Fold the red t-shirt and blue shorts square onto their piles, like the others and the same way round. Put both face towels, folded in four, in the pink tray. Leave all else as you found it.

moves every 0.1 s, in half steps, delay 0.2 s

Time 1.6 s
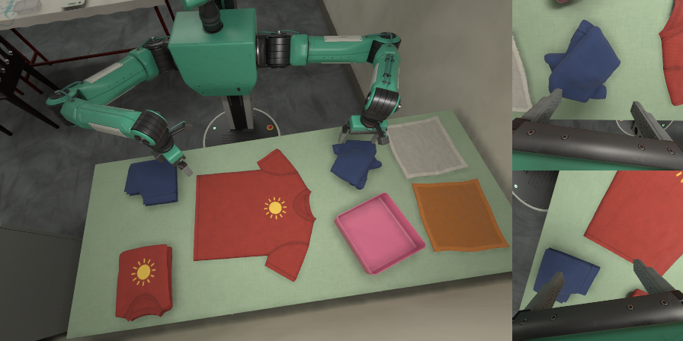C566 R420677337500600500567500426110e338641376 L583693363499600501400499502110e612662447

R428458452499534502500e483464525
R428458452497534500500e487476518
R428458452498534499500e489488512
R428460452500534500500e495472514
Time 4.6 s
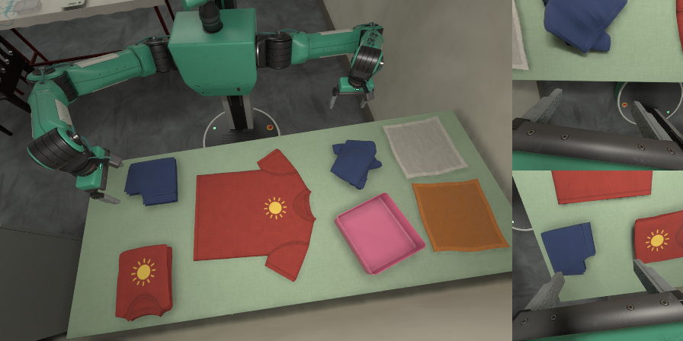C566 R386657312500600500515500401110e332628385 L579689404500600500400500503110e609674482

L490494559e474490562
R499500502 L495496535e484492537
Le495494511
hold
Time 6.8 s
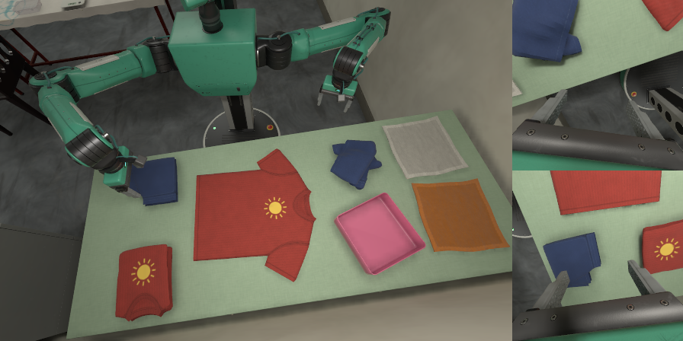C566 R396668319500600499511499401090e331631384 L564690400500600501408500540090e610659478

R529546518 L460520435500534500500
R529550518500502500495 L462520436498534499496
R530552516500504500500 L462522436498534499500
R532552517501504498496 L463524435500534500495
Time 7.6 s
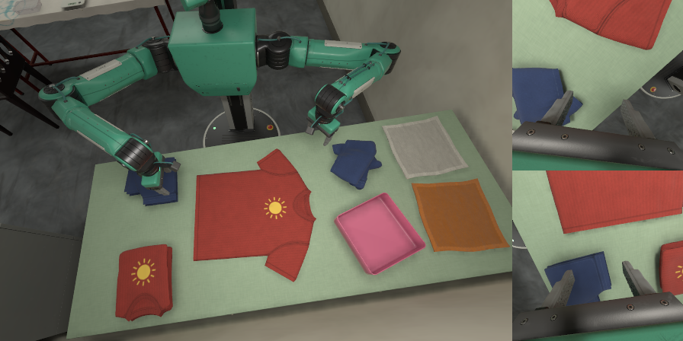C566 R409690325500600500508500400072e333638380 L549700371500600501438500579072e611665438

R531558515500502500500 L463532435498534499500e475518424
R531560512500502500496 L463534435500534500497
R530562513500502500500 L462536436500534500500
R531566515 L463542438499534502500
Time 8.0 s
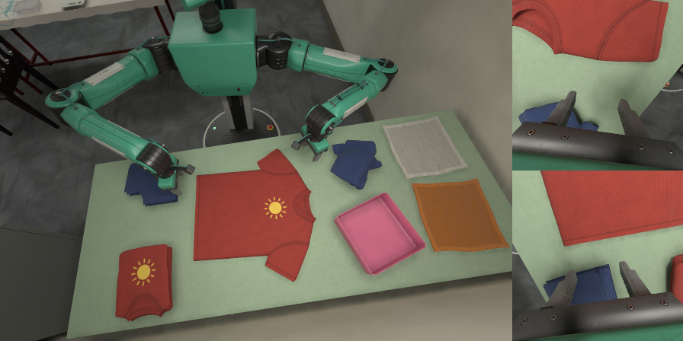C566 R416702328500600500506500400064e336642377 L541707357500600501459500591064e607670422

R532568513 L463552438497532500500
R531570512498500499497 L465560441497530500497
R523560509 L470554452498526499500
R517544507e518518488 L480540466498518499500
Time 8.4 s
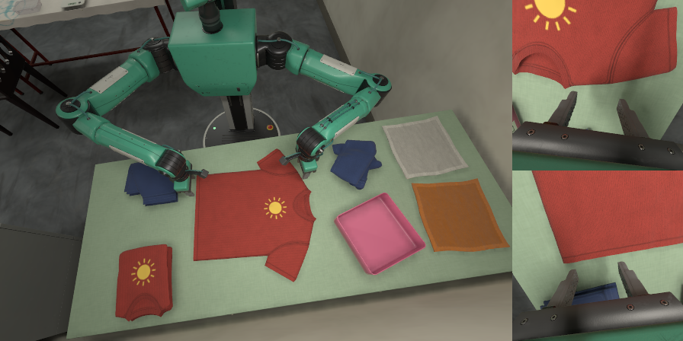C566 R423716330499600500505500400061e340649373 L534717344500600500483500598061e600675409

R509522504 L488518482498510499500
hold
hold
hold
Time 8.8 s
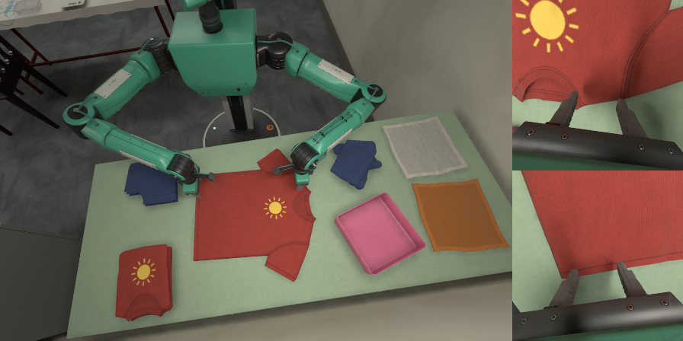C566 R426725331500600499505499400061e343653371 L530725337501600500494500600061e596679402

hold
hold
hold
R497498500
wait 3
R498506503 L500508503
R495518507 L504518505
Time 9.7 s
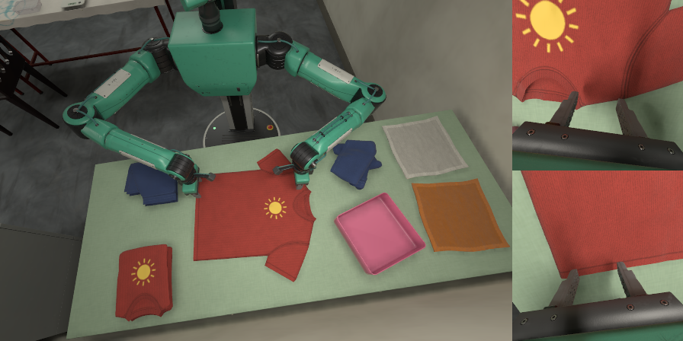C566 R426724331500600499505499400061e343653371 L530724337501600500494500600061e596679402

R495530511 L506528509500500503500
R495536511503500500500 L508534510
R493532510 L507532507
R494522508 L504522505
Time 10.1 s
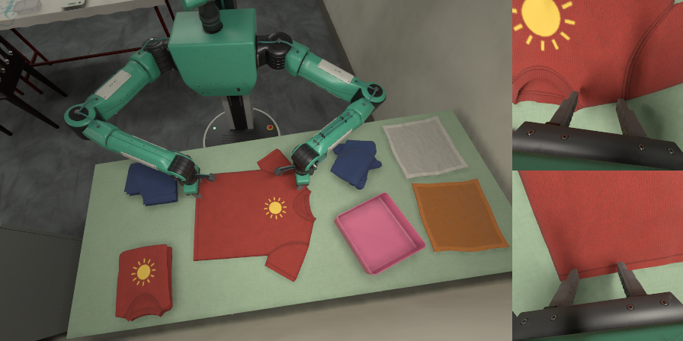C566 R426729332500600500505500400061e343654371 L531729338499600500494500600061e596680403

R497512505 L500510503
hold
L499498502
hold
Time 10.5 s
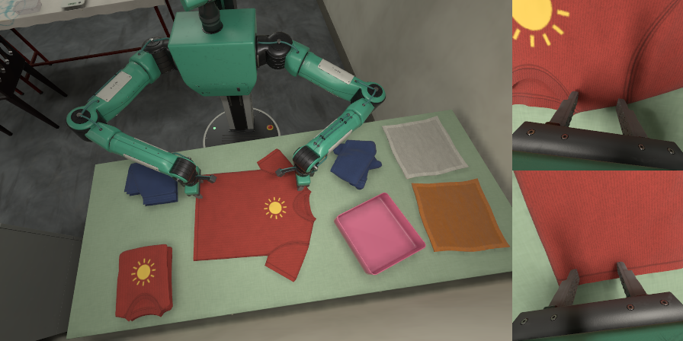C566 R425734333500600501505501400061e342658371 L532734339499600500494500600061e597681405

hold
R498500503 L499500502
R498504503 L499502502
R499506502 L499504502
R499504502 L499504502
R499504502 L499504502
R499504502 L499504502
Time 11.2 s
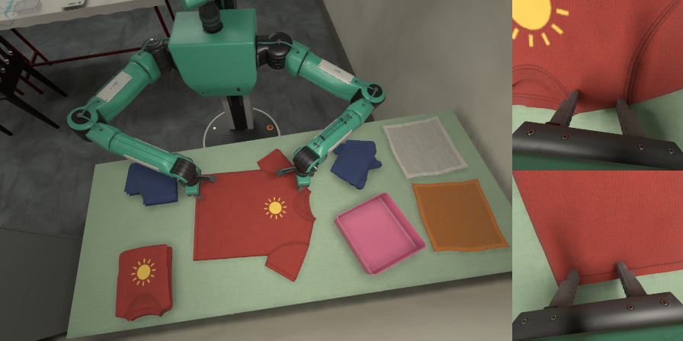C566 R425734333500600501505501400061e342658371 L532734339499600500494500600061e597682405

R499504502 L499504502
R499504502 L499504502
R499506502 L499504502
R499506502500500500490 L499504502500500500491
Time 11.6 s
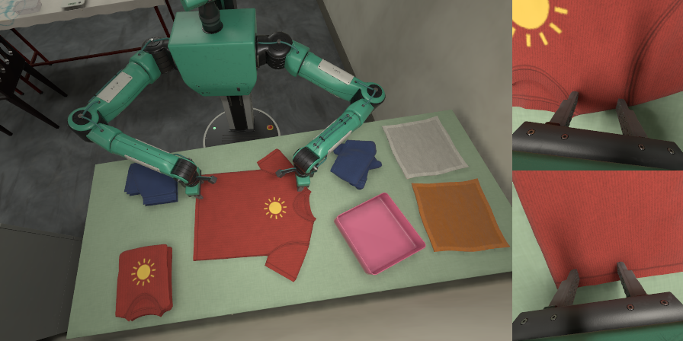C566 R425736333500600501505501400061e342659371 L532736339499600500494500600061e597682405

hold
R498506503 L499502502
L498502503
R498504503 L498504503
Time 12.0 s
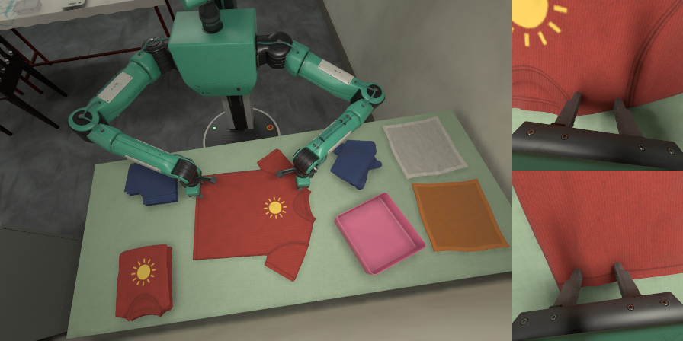C566 R425736333500600500505500400051e343659370 L533737339499600500494500600052e597683405

hold
hold
hold
R498506503
hold
R498504503
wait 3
R498506503
hold
R498504503
hold
L499504502
R498506503
hold
hold
R498504503
hold
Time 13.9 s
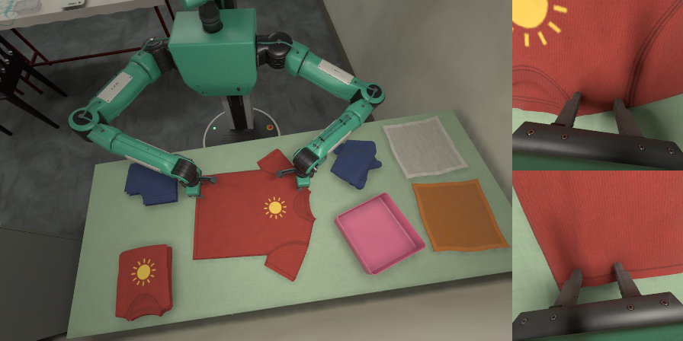C566 R425736333500600500505500400051e343659370 L533737339499600500494500600052e597683405

R498506503
hold
hold
hold
hold
R498504503
hold
R498506503
hold
hold
hold
hold
hold
R498504503
hold
R498506503
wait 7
R498504503
hold
R498506503
R498506503500500500490 L498504503500500500490
R498506503500500500490
hold
L499504502
R498504503502500501491 L499504502501500498490
L499504502501500498490
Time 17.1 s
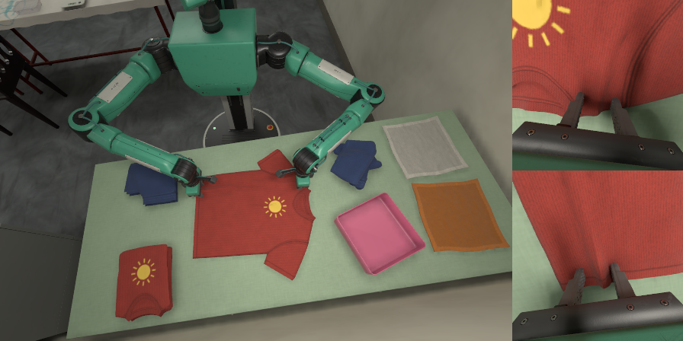C566 R425736333500600500505500400042e342659371 L532737339499600500494500600043e597683405

R499506502
hold
R498506503500500500491 L498504503502500501492
R498504503
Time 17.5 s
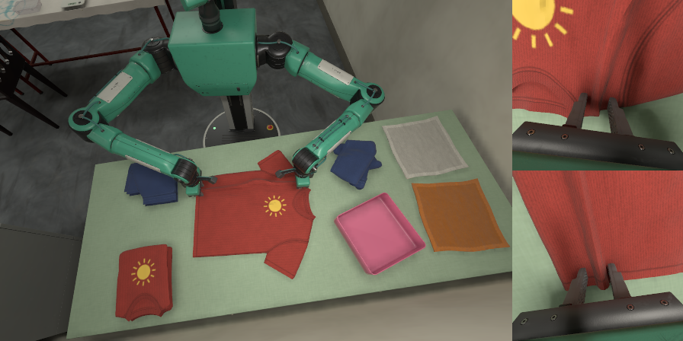C566 R425736333500600500505500400033e343659370 L532737339500600500494500600033e597683405

L498504503500500500492
hold
R498506503501500498490 L499504504500500500490
L500504503502500501490
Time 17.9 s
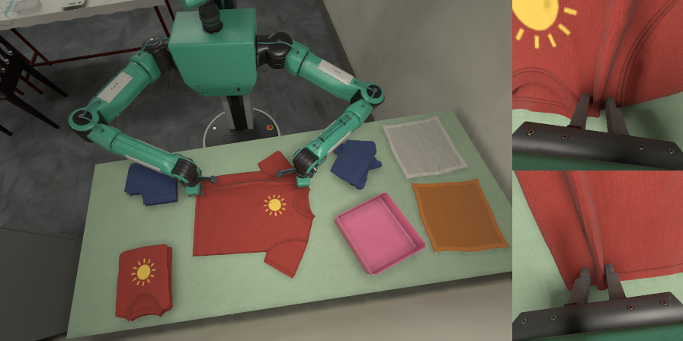C566 R425736333500600500505500400025e343659371 L532737339499600500494500600025e597683405

hold
R499504502
R499504502502500501494 L499504502501500498493
R499506502
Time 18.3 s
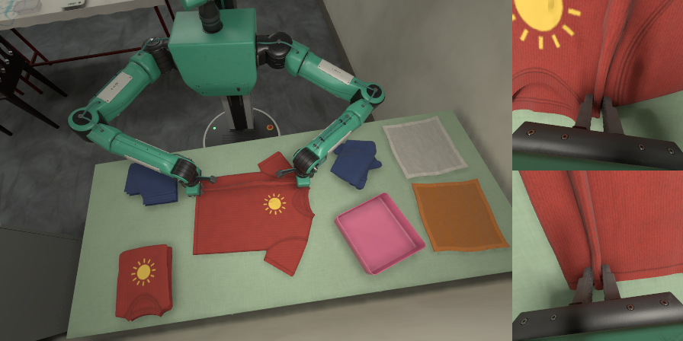C566 R425736333501600500505500400015e342659371 L532737339499600500494500600016e597683405

R498506503500500500495 L499506504501500498495
R498506503500500500495
L498504503
R498504503
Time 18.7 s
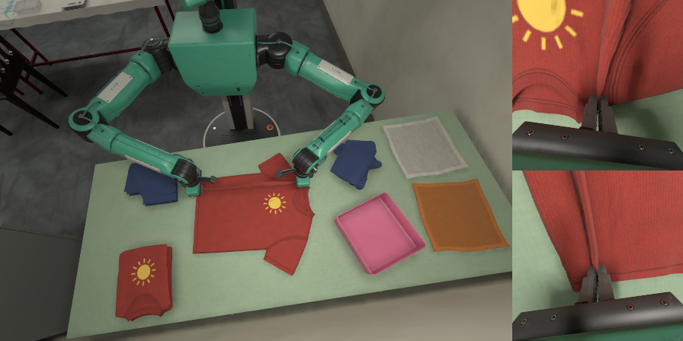C566 R425736333500600500505500400004e342659371 L532737339500600500494500600004e597683405

hold
R498506503500500500490
hold
hold
hold
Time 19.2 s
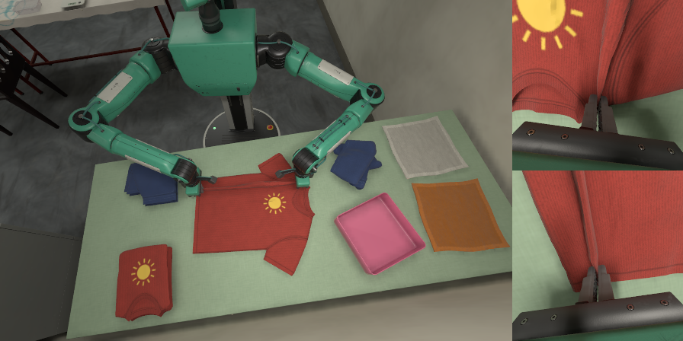C566 R425736333500600500505500400004e342659371 L532737339500600500494500600004e597683405

R498504503
hold
R498506503
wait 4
R498492503 L500490503
R496476502 L500476503
R496454502 L500454503
R496438502 L500436503
R496430502 L502430504
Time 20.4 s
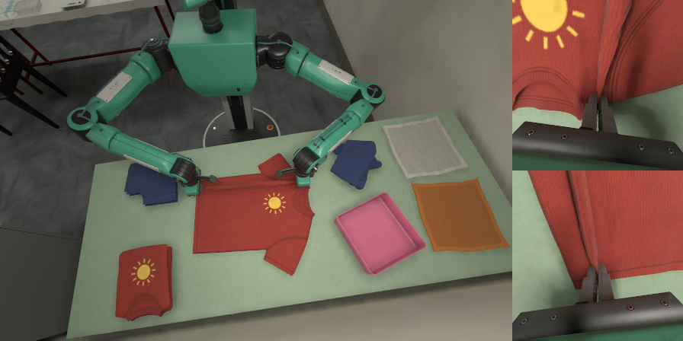C566 R425733333500600500505500400004e342658371 L533734339500600501494499600004e597682405

R496432502502498501500 L503432502
R497432500 L502430501
R499432502 L500430503
R498432503 L499432504
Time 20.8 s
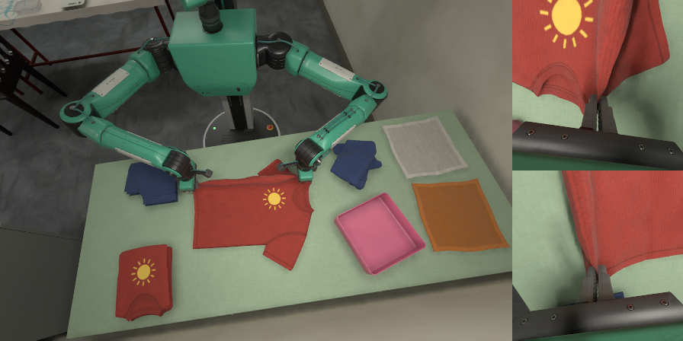C566 R424719333500600501506501400004e341652372 L533720339499600500494500600004e597678405

R498432503e504464505 L499434504
R497434505 L499432504
R497434505 L498432506
R495434507 L500432507e497468490
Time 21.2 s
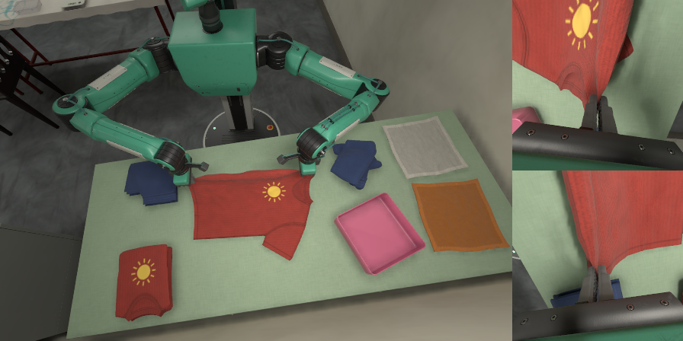C566 R424705333500600501506501400004e341645373 L533706339499600500494500600004e597674403

R497432508e503486502 L499432509e499452494
R497432508e504468508 L500430510e500442497
R498434510 L499432509e498442499
R498432510 L499432512e499446502
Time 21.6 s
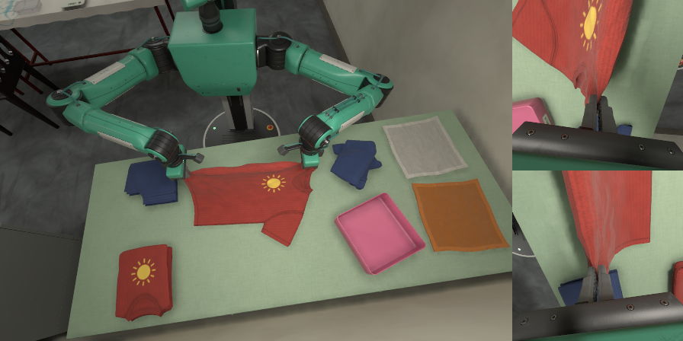C566 R424691334500600501506501400004e340640375 L533692341499600500494500600004e597667401

R498434510 L498432513e496450499
R498436510 L498432513e494448501
R498434513 L499432512e493442503
R497436515 L498434513e494440508
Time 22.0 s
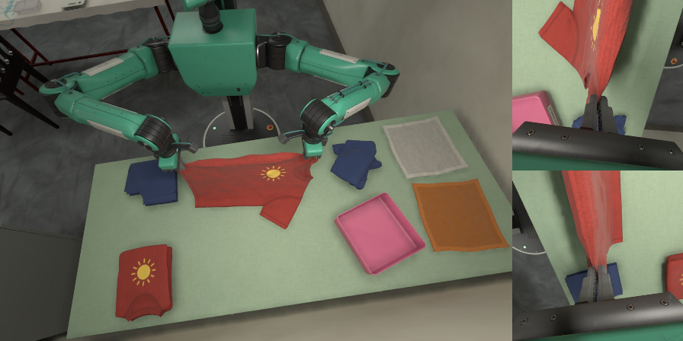C566 R424677336500600501506501400004e341632377 L533678342499600500494500600004e597656402

R498432513 L497432515500500497500e493438510
R497434515 L499432516e490440510
R499432516 L499430516e491442513
R499434516 L499432516e490444515
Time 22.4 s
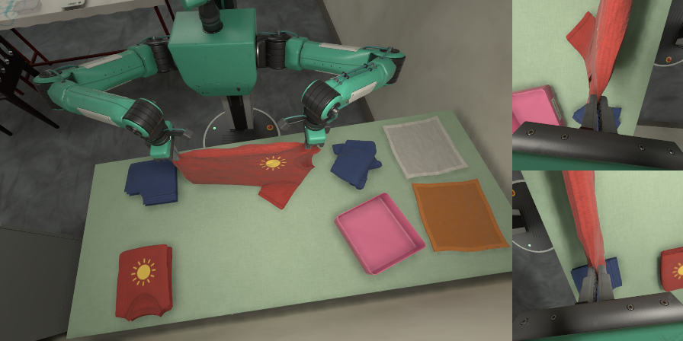C566 R424664338500600501506501400004e342625380 L533664345500600500494500600004e596643404

R499436516 L497434518e489442516
R497434518e512454521 L497434518e486440520
R497436518e512450525 L497434518e485440521
R499446516e511462520 L497444518e486448520
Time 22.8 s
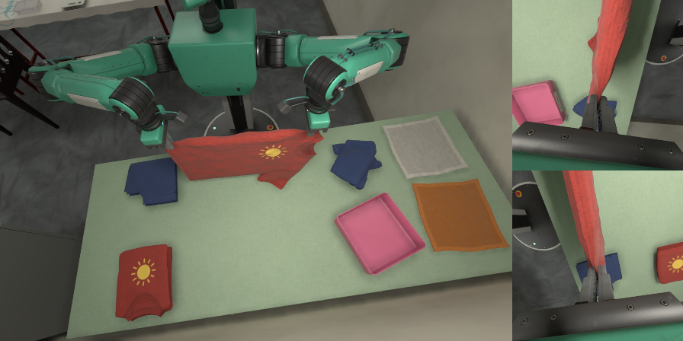C566 R424650341500600501506501400004e343619382 L533650348500600500494500600004e594631408

R499462512e510472514 L496460512e489462516
R498480506e508482510 L498480506e493478507
hold
L499498502
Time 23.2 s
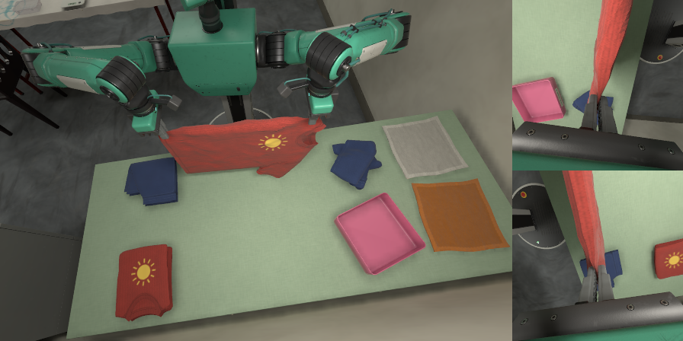C566 R424641344500600501506501400004e345610387 L533640350500600500494500600004e592620413

hold
hold
hold
R497498505
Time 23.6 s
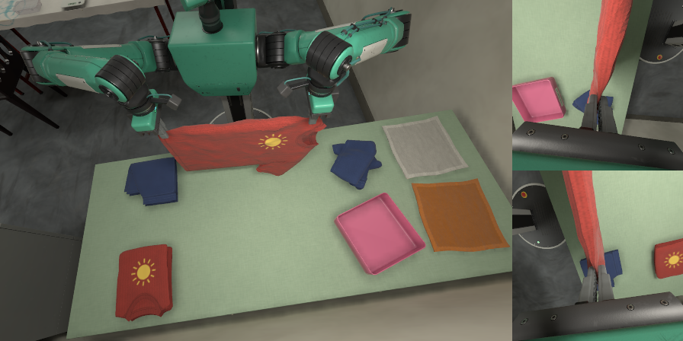C566 R424640344500600501506501400004e346609387 L533640350500600500494500600004e591619413

hold
hold
hold
hold
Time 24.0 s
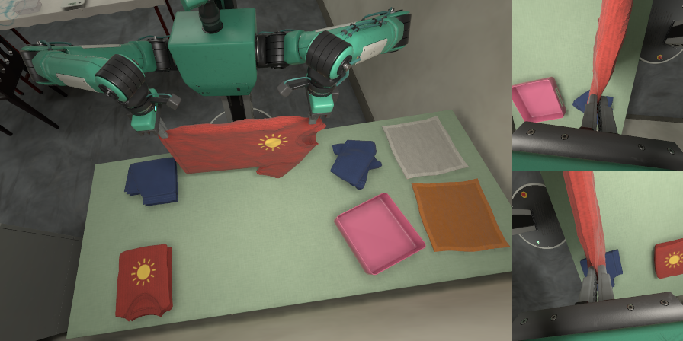C566 R424640344500600501506501400004e345609388 L533640350500600500494500600004e591619413

hold
hold
hold
hold
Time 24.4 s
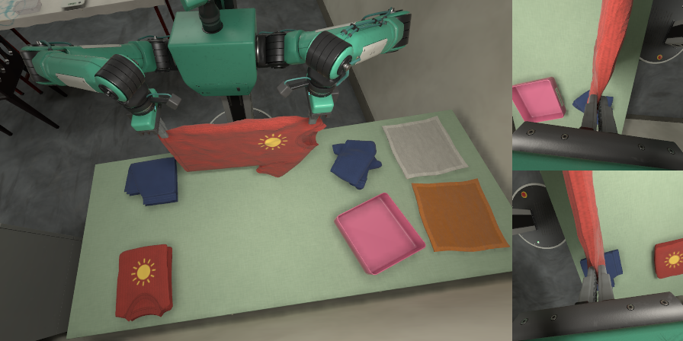C566 R424640344500600501506501400004e345609388 L533640350500600500494500600004e591619413

hold
hold
hold
hold
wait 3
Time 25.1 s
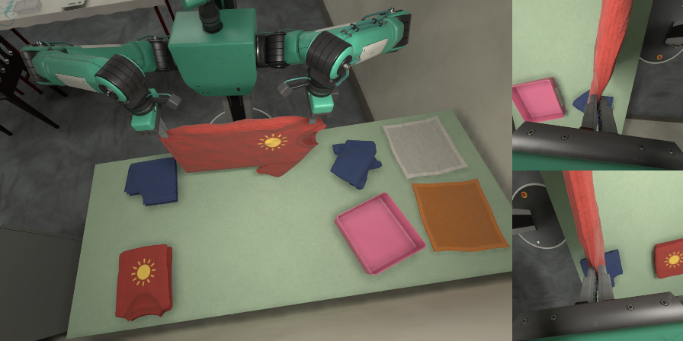C566 R424640344500600501506501400004e345609388 L533640350500600500494500600004e591619413

hold
R497508498 L498508499
R496520495499502502500 L497518493
R496532485497502500500 L497530483
R496536478 L496534478
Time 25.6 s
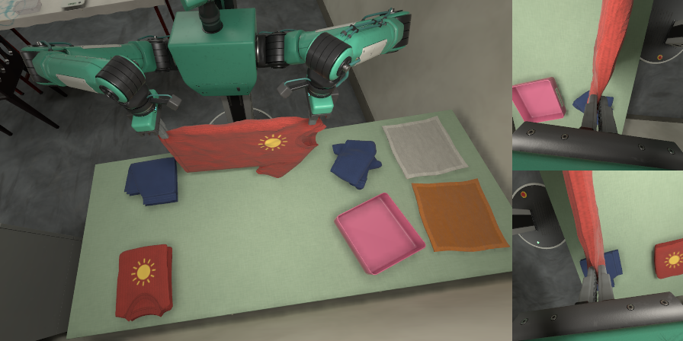C566 R424642344500600501506501400004e345609387 L533642350500600500494500600004e591620413

R496534471498500499500 L498532472498500499500
R498528464497500500500 L500528466496500499500
R500524461496500499500 L501524460496500499500e490500483
R503522458496500499500 L501522457496500499500
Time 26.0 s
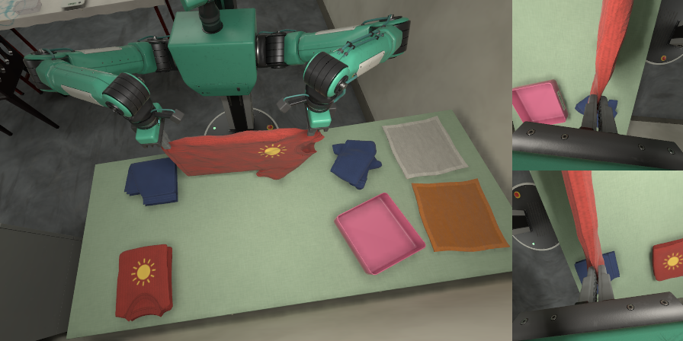C566 R424649338500600500505500400004e345613385 L532649344500600500494500600004e591622410

R501522457496500499500 L501520457496500499500
R500524458496500499500 L501524460496500499500
R500526461494500501500 L501526460496500499500
R499530463494500501500e512512486 L499526463494500501500
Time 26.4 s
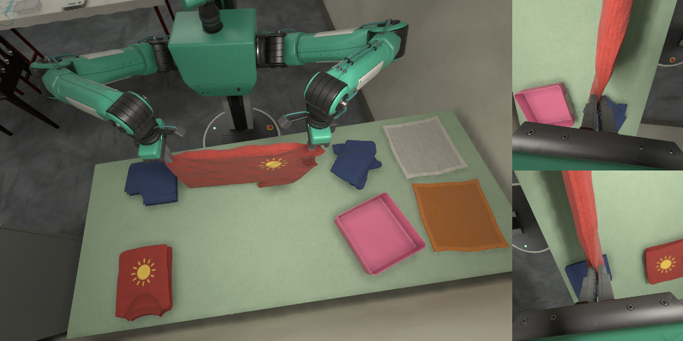C566 R425654329500600497505497400004e348616381 L533654335500600497494503600004e589622407

R498530464496500499500e511512488 L501528464494500501500
R500530466494500498500 L501530464494500498500
R501532464 L501532464494500498500
R499532463494500501500 L500530466
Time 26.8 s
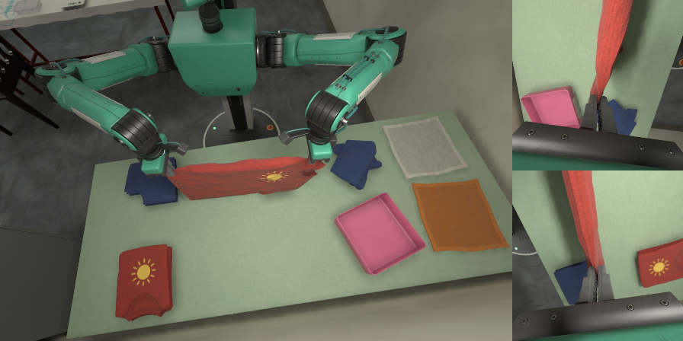C566 R425660320500600494506494400004e350619379 L534661327500600494494506600004e588624403

R501530464494500501500 L500530466494500501500e488504482
R500530466494500498500 L501530464e488506482
R498528464494500498500 L501528464493500500500
R498528462493500500500 L499528463494500498500
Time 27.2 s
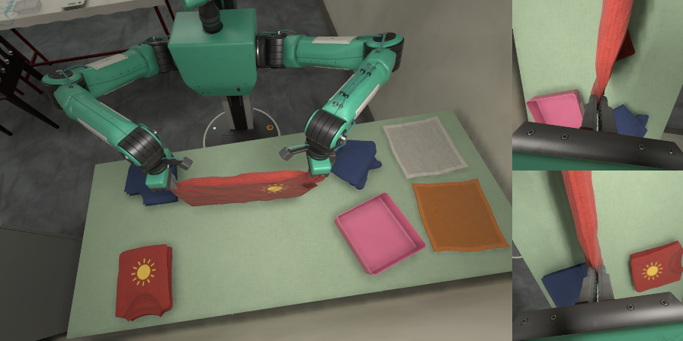C566 R425668312500600491506491401004e352623376 L534668318500600491494509599004e586626399

R500528461494500501500 L500526461494500498500
R500528461493500500500 L500526461493500500500
R500528461493500500500 L501526460493500500500
R500526461493500500500 L500526461493500500500
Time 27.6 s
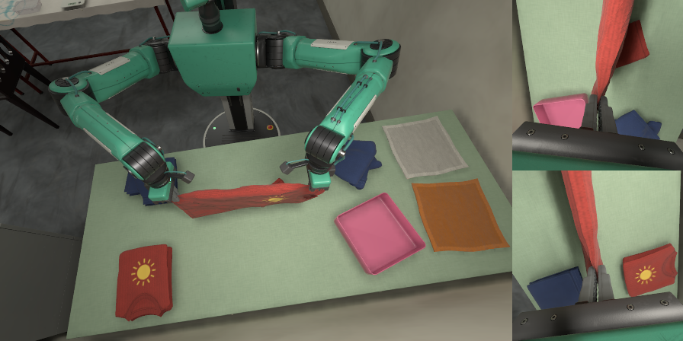C566 R426674304500599487506487401004e355626373 L535674310501599487494513599004e584629395

R500526461493500500500 L499526460493500500500e483508476
R500526458493500500500 L501524460493500500500e482506477
R500526458493500500500 L501524460493500500500
R500524461493500500500 L500526461494500498500
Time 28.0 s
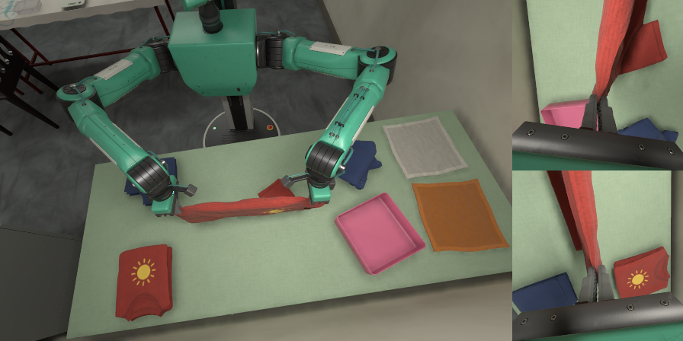C566 R426680295500598482506482402004e358630370 L535680301501598482494518598004e582631391

R500524461493500500500 L501524460494500498500
R500522458494500498500 L501524460493500500500
R500524458494500498500 L500522458493500500500
R499522460493500500500 L500522461493500500500
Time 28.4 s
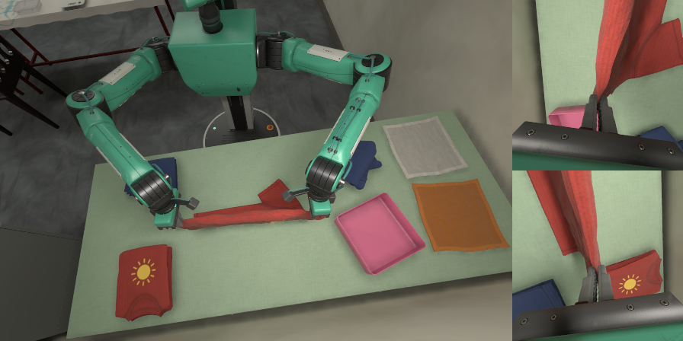C566 R427686286501598478506478403004e362634368 L536686292501598479495521598004e578633387

R500518468493500500500 L499516467e479508478
R499512477 L499510477496500499500
L498502489
hold
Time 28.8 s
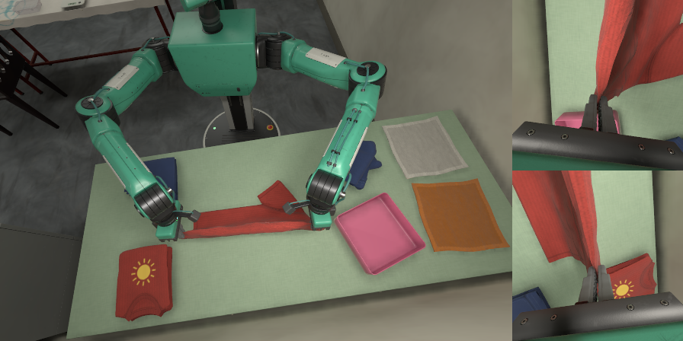C566 R427691278501597475505475403004e367639365 L536691284501597475495525597004e575636383

hold
R499498502
hold
hold
